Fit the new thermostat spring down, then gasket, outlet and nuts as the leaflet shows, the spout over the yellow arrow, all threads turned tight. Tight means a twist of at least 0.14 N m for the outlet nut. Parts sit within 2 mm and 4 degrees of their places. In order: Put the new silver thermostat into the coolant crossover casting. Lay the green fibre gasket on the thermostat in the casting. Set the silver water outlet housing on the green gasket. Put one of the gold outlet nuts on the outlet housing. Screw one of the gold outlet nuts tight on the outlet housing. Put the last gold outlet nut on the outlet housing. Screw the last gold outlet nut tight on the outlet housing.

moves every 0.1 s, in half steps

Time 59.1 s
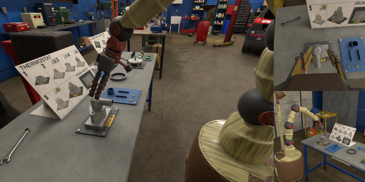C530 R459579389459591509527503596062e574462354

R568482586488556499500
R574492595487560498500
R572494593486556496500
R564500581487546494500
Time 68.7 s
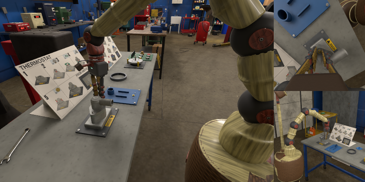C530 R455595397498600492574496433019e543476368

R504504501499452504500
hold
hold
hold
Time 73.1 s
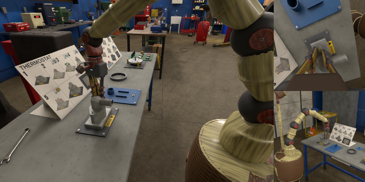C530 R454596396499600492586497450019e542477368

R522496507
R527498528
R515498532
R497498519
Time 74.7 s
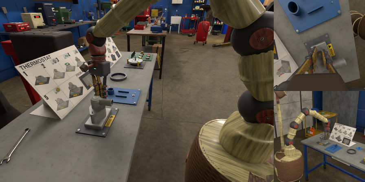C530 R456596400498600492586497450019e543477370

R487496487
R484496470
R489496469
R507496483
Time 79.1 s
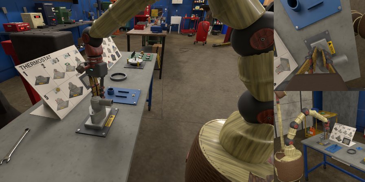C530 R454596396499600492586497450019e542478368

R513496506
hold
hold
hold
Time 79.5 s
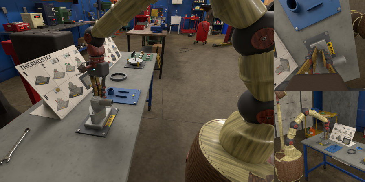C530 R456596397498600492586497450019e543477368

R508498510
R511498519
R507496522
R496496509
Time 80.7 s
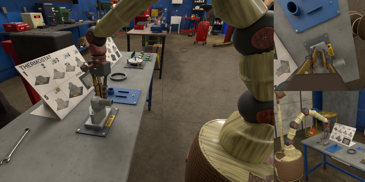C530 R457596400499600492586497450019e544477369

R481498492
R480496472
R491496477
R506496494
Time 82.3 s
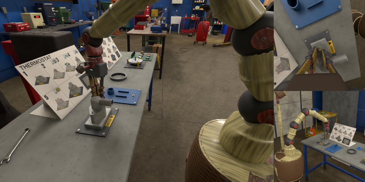C530 R454596396499600492586497450019e542477368

R525498509
R526498529
R512498532
R497498522
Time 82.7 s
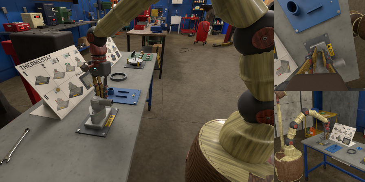C530 R457596400498600491586497450019e544477369

R481496492
R480498472
R491496477
R508496496
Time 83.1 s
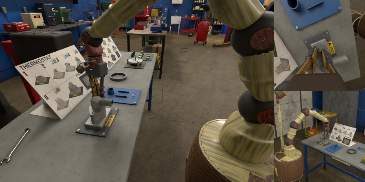C530 R454596397499600492586497450019e542478368

R513496506
R511496505
hold
hold
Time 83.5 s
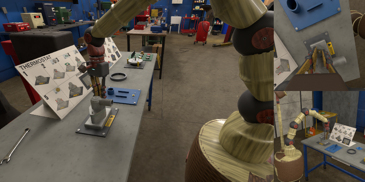C530 R456596397498600492586497450019e543477368

R506498509
R511498519
R507496519
R496496509
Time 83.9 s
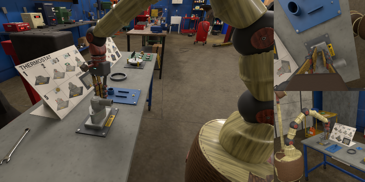C530 R456596400498600491586497450019e544477369

R486496488
R484498470
R492498468
R508498481
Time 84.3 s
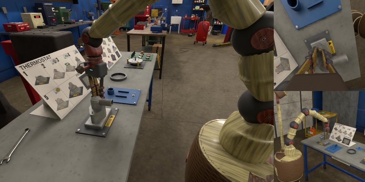C530 R454596396499600492586497450019e542478368

R525496509
R529498529
R514498533
R497500522
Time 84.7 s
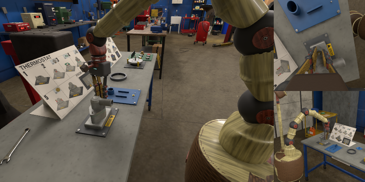C530 R457596399498600492587497450019e544477369

R482498495
R480496472
R491496477
R506496494
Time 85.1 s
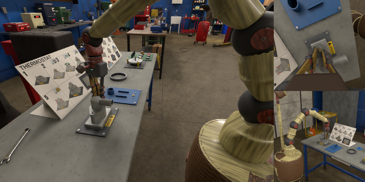C530 R454596397499600492586497450019e542478368

R513498506
R511496505
hold
hold
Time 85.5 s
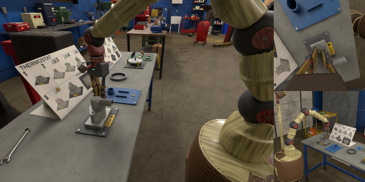C530 R456596397498600492586497450019e543477368

R501498498499490502500
R502498497499480502481
R502498497
R502498497500494500500
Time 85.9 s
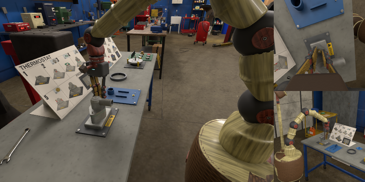C530 R456596397499600491591498458019e543477368

hold
hold
hold
hold
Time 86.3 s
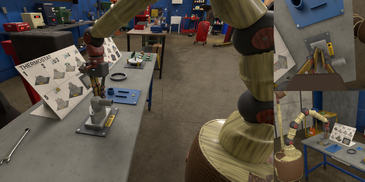C530 R455596397499600492591498458012e543477368

hold
hold
hold
R504498501500504500500
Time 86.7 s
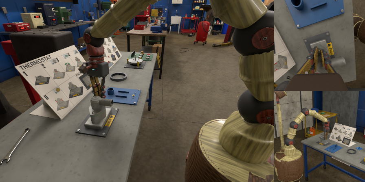C530 R455596397499600492591498458012e543477368

R504498501500520500500
R502498501499540497500
R502498501499552494500
R502498501499556494500
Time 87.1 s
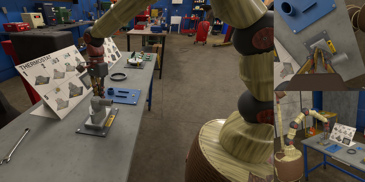C530 R455596397498600492579496439012e543477368

R504498501499558494500
R504498501498554496500
R504498501499536497500
hold
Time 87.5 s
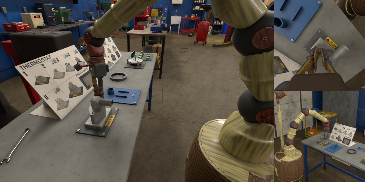C530 R455596397498600492554494416013e543477368

hold
hold
R504498501498502499510
R506496502498502499506
hold
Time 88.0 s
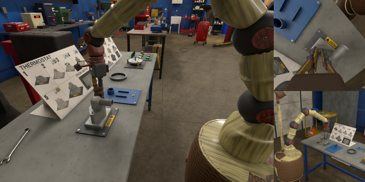C530 R455596397498600492553494416013e543477368

hold
hold
R503498502
hold
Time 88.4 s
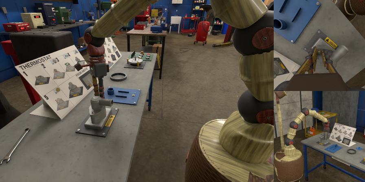C530 R456596397498600492553494415019e543477368

hold
R503498499500486500500
R502498501501472503500
R500498500501464503500
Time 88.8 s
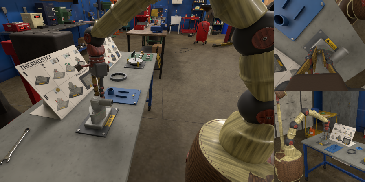C530 R456596397499600492560494420019e543477368

R499498497501466503481
R499498497501478503500
hold
hold
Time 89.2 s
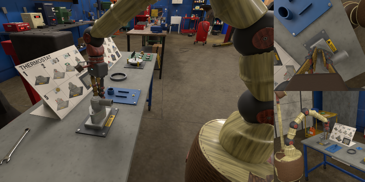C530 R455596397498600492572496431019e543477368

hold
hold
hold
hold
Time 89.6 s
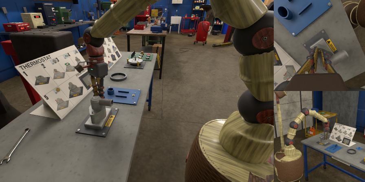C530 R455596397498600492572496431012e543477368

hold
hold
R504498501500502500500
R503498502498518499500
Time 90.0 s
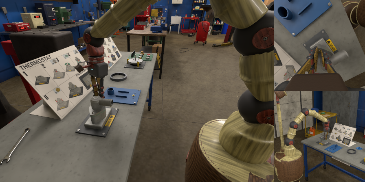C530 R455596397498600492572496430012e543477368

R502498501499536497500
R502498501501546496500
R503498499501548496500
R502498501498550496500
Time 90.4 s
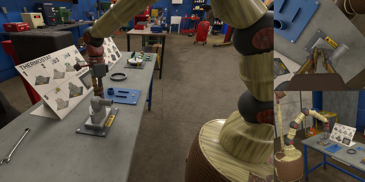C530 R455596397498600492547494412013e543477368

R503498502498546496500
R504498501499530497500
R500498500500512500500
hold
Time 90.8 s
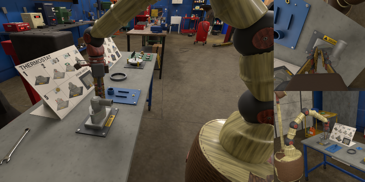C530 R456596397499600492531493405011e543477368

hold
R502496501499500502510
R502496501499492502507
R503496502499454504500
R503496502500420507500
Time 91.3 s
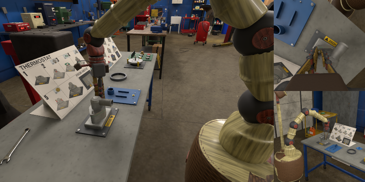C530 R456596397499600492549493413016e543477368

R502496501500434507500
hold
R503498499500494500500
hold
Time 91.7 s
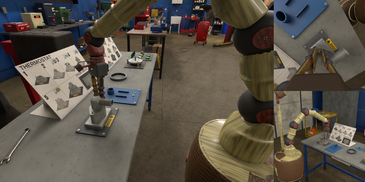C530 R455596397499600492566495425019e543477368

hold
hold
R504482505
R504464508
R504444512
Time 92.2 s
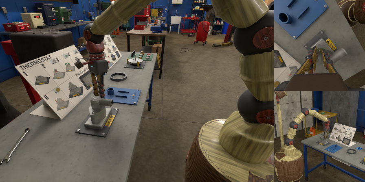C530 R456592398499600492566495425019e544476368

R504438512
R504436512
R504442512
R504464508
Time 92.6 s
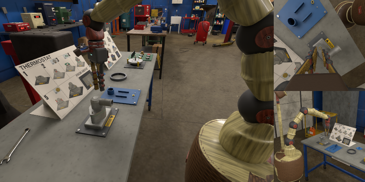C530 R456580401498600492566495425019e548473368

hold
R502496501
R502496501
hold
hold
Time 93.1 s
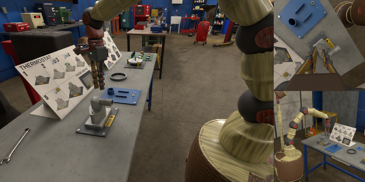C530 R456580401499600492566495425019e548473368

R504496501
R506496502
hold
hold
hold
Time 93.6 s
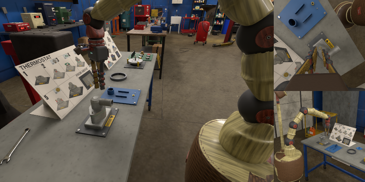C530 R457580401499600492566495425019e548473368

R519490522508494513511
R537484541520488525500
R555480558527484532500
R560484561528484530500
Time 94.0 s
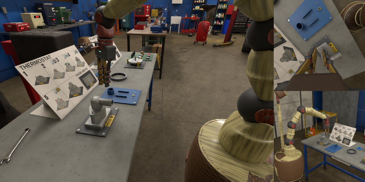C530 R462578408486599502571512430024e560467364

R566490575530482527500e578470484
R570494582528480523500e571474487
R571496581521482512500e552484498
R567500573513486502500e529496507
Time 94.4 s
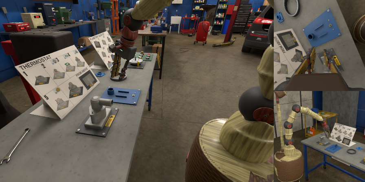C530 R476577423469594517575535444029e576462361

R552502556506490494500e508502513
R543504543499492490500e495504518
R543512543496490485500e484508528
R547524548493488481500e472512539
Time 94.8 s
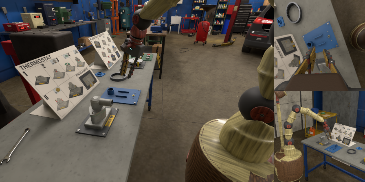C530 R486578433473595516581531450030e577462364

R547552545490488475500
R538578537488488471500
R523600520487488470500
R510600507487490472500
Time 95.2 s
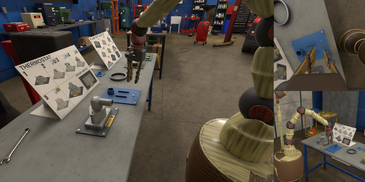C530 R494593441490599505589511456030e566469377

R505588496492494480500
R502568497497498491500
R505536496499500497500
R504510498500500500500
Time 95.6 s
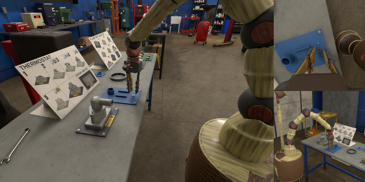C530 R494608440500600500591500458030e557475384

hold
R500498500
hold
hold
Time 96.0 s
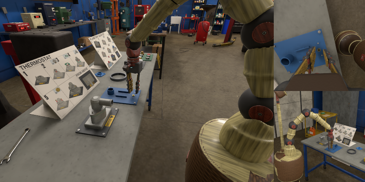C530 R494608440500600500591500458030e557476384

R500496500
R498496499
hold
R501498498
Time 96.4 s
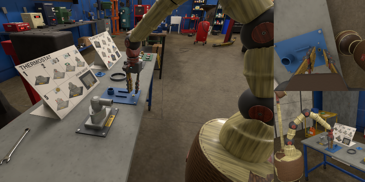C530 R493608440500600500591500458030e557476384

hold
hold
R503508499500502500491e495520504
R501520498500504500500
R502530497500504500500
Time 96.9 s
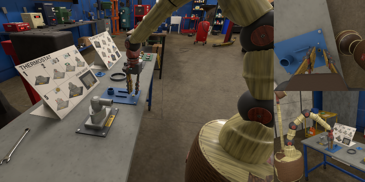C530 R494611440500600500590500457029e557478384

R501522498500504500500
R504516498
hold
hold
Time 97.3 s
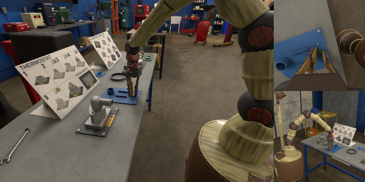C530 R494614440500600500590500456020e555479385

R500498500500500500480
hold
hold
hold
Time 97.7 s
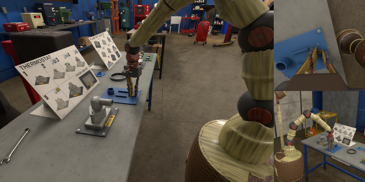C530 R493614440500600500590499456020e555480386

hold
hold
R503496499
hold
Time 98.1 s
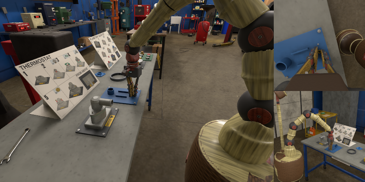C530 R493615440500600500590499456013e555480386

hold
hold
R501486498
R501468498
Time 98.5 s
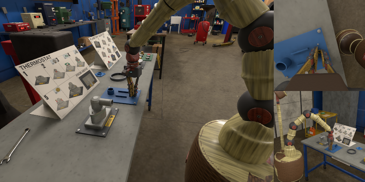C530 R493614440501600500590499456012e555479385

R503462499
R503476499
hold
hold
